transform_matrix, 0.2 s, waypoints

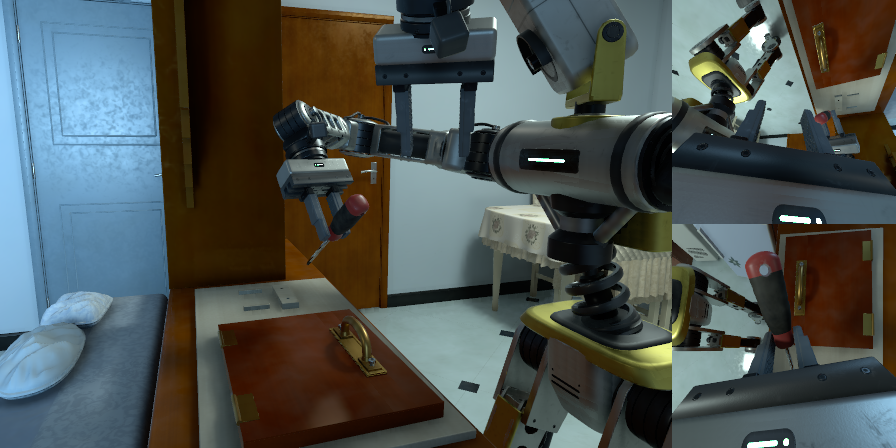R 408 -114 161, -15 57 -81, 97 26 0, 26. L 361 109 297, -25 -36 -90, 82 -57 0, 50. Base. Camera 619 563 298, -30 -94 -17, -95 30 0
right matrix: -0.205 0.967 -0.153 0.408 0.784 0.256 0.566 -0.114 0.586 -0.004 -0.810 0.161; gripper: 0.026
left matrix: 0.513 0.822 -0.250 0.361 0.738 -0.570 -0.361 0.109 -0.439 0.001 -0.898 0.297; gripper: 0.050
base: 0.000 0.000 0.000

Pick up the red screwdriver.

right matrix: -0.058 0.997 -0.052 0.404 0.750 0.078 0.657 -0.110 0.659 -0.001 -0.752 0.173; gripper: 0.000
left matrix: 0.309 0.932 -0.188 0.375 0.782 -0.362 -0.508 0.076 -0.542 0.010 -0.840 0.304
